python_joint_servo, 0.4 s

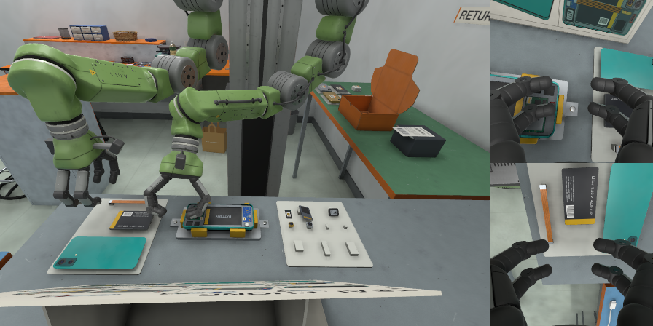R joints 26 -11 77 42 127 138 101, 472 -389 84, 0 0 -100, 100 0 0, 52, tips 18 -34 133, 18 34 133, -18 34 133, -18 -34 133. L joints -55 4 48 46 126 84 -48, 508 -214 45, 63 -9 -77, 7 -98 17, 44, tips 18 30 130, 18 -30 131, -18 -27 127, -18 30 131. Torso joints 742. Base. Camera 861 -71 440, -82 2 -57, 0 100 3
right.servo_j([0.454, -0.198, 1.347, 0.733, 2.223, 2.411, 1.770])
right.gripper.move(0.052)
right.move_thumb(0.018, -0.034, 0.133)
right.move_index(0.018, 0.034, 0.133)
right.move_middle(-0.018, 0.034, 0.133)
right.move_ring(-0.018, -0.034, 0.133)
left.servo_j([-0.964, 0.061, 0.839, 0.804, 2.205, 1.463, -0.845])
left.gripper.move(0.044)
left.move_thumb(0.018, 0.030, 0.130)
left.move_index(0.018, -0.030, 0.131)
left.move_middle(-0.018, -0.027, 0.127)
left.move_ring(-0.018, 0.030, 0.131)
torso.move(0.742)
base.move(0.000, 0.000, 0.000)

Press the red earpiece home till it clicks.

right.servo_j([0.456, -0.181, 1.336, 0.723, 2.226, 2.409, 1.771])
right.gripper.move(0.053)
right.move_thumb(0.018, -0.035, 0.134)
right.move_index(0.018, 0.035, 0.133)
right.move_middle(-0.018, 0.035, 0.133)
right.move_ring(-0.018, -0.035, 0.133)
left.servo_j([-0.962, 0.106, 0.766, 0.763, 2.188, 1.433, -0.739])
left.gripper.move(0.043)
left.move_middle(-0.018, -0.032, 0.133)
torso.move(0.740)
